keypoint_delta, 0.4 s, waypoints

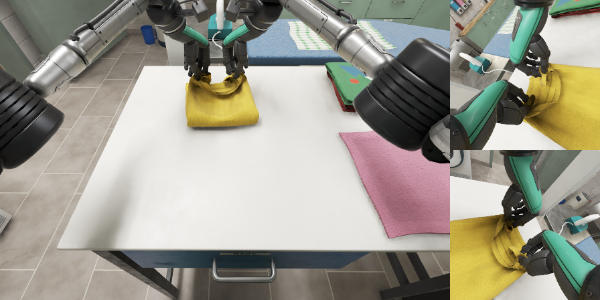R 32 322 545, 7 99 -15, -67 16 73, 0, tips 18 45 122, 22 59 126, 4 54 125, -12 50 122, -28 52 110. L -76 321 538, -4 99 -16, -55 -15 -82, 0, tips 18 -49 121, 25 -60 127, 3 -51 124, -13 -49 122, -28 -51 109. Base. Head 0 42. Camera 1281, 0 76 64, 100 0 0

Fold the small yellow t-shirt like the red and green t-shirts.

R501503501498501502498500502t502531482i498475489m500492496r500500500l500500500 L498503501502500502502500503t502474484i494525488m501507496r500499500l500500500 B500500500
